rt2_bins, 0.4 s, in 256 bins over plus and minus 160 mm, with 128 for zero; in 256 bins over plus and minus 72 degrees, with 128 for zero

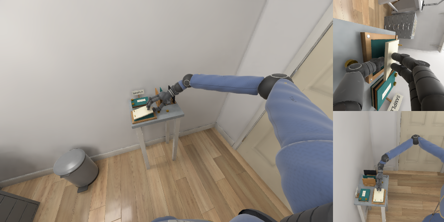R 805 20 58, -17 84 -51, -8 50 86, 12, tips 0 -18 176, 15 17 177, -15 17 178. Base. Camera 141 -16 588, 75 -10 -65, -13 -99 0

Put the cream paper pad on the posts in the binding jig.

0 132 109 129 126 127 128 235 128 128 128 128 128 128 128 128 128 128 128 128
